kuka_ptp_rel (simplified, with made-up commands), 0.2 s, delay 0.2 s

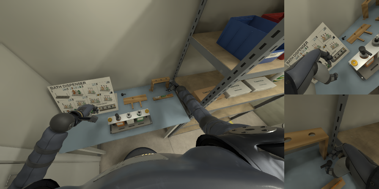R joints 19 29 -15 59 13 -33 68, 621 -418 31, 35 30 -89, 65 -76 0, 33, tips 15 23 124, 24 70 126, 6 70 125, -10 41 66, -21 39 60. L joints -2 39 -17 135 22 -81 28, 405 212 218, 0 0 -100, -98 18 0, 37, tips 15 -21 124, 24 -73 125, 6 -72 125, -10 -41 66, -21 -39 60. Torso joints 924. Base. Camera 120 -17 765, 56 -13 -82, -23 -97 0

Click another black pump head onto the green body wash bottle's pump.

R: PTP_REL {A1 0.22, A2 -0.09, A3 -0.09, A4 -0.49, A5 0.06, A6 0.25, A7 -0.11}
R: GRIP(32.6)
L: PTP_REL {A1 0.12, A2 -0.06, A3 -0.07, A4 -0.09, A5 0.00, A6 -0.05, A7 -0.02}
L: GRIP(37.0)
